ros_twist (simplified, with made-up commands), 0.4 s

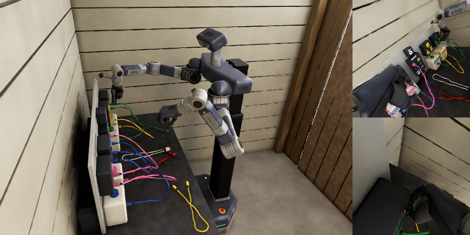R 643 -234 236, 19 39 -90, -9 -91 -41, 8, tips 14 36 124, 24 59 126, 6 58 125, -10 43 56, -22 42 51. L 405 341 387, 12 -25 -96, -88 43 -22, 12, tips 15 -28 124, 16 -66 125, 6 -44 75, -10 -40 66, -21 -39 59. Base. Camera 620 1329 1014, -22 -83 -51, -97 25 2

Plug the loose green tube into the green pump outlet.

right_twist: {linear: {x: 0.012, y: 0.000, z: -0.001}, angular: {x: 0.00, y: 0.00, z: 0.00}}
right_gripper: {position: 0.000}
right_thumb: {thumb_x: 0.000, thumb_y: 0.013, thumb_z: -0.008}
right_index: {index_x: -0.002, index_y: -0.006, index_z: -0.005}
right_middle: {middle_x: -0.002, middle_y: -0.007, middle_z: -0.004}
right_ring: {ring_x: 0.000, ring_y: 0.000, ring_z: 0.000}
right_little: {little_x: 0.000, little_y: 0.000, little_z: 0.000}
left_twist: {linear: {x: 0.000, y: 0.000, z: 0.000}, angular: {x: 0.00, y: 0.00, z: 0.00}}
left_gripper: {position: 0.012}
left_thumb: {thumb_x: 0.000, thumb_y: 0.000, thumb_z: 0.000}
left_index: {index_x: 0.000, index_y: 0.000, index_z: 0.000}
left_middle: {middle_x: 0.000, middle_y: 0.000, middle_z: 0.000}
left_ring: {ring_x: 0.000, ring_y: 0.000, ring_z: 0.000}
left_little: {little_x: 0.000, little_y: 0.000, little_z: 0.000}
cmd_vel: {linear: {x: 0.000, y: 0.000}, angular: {z: 0.000}}
